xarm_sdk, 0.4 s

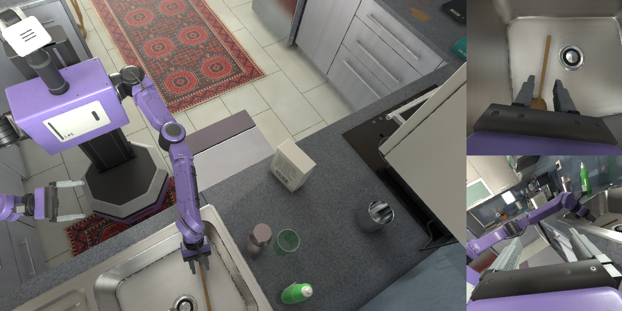R 445 -82 401, 35 93 -7, 89 -36 -27, 94. L 790 157 197, 51 -14 -85, -26 -97 0, 39. Camera 936 146 1318, -38 27 -89, 50 86 5
right.set_servo_cartesian([445.3, -81.9, 400.8, -104.5, -73.8, -6.8])
right.set_gripper_position(850)
left.set_servo_cartesian([790.0, 157.1, 196.9, -180.0, -32.2, -15.2])
left.set_gripper_position(350)

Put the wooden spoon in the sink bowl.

right.set_servo_cartesian([445.1, -82.1, 400.8, -104.5, -73.8, -6.9])
left.set_servo_cartesian([785.5, 163.3, 321.5, -180.4, -32.1, -15.0])
left.set_gripper_position(850)
